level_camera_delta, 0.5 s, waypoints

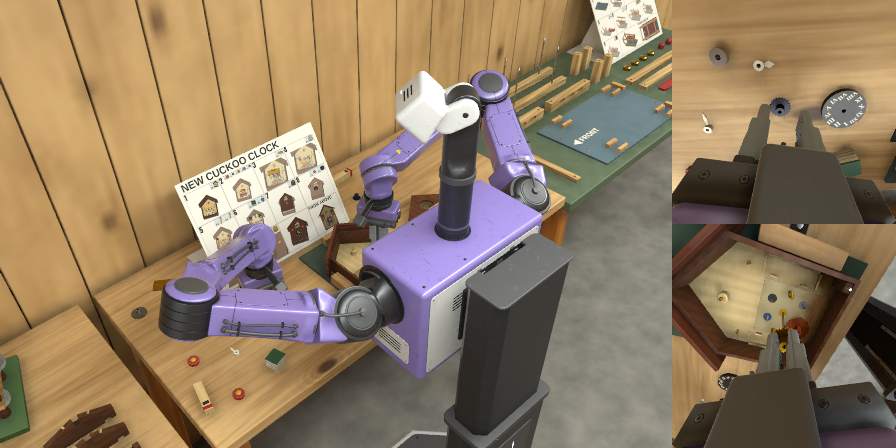R 55 1063 1192, 0 100 -1, 94 -1 -35, 11. L -223 1134 1055, 0 100 0, 89 0 46, 33. Base. Camera 2031, -3 64 77, 100 5 0

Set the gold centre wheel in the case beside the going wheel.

R500509500500500500489 L499517493500500500496 B500500500
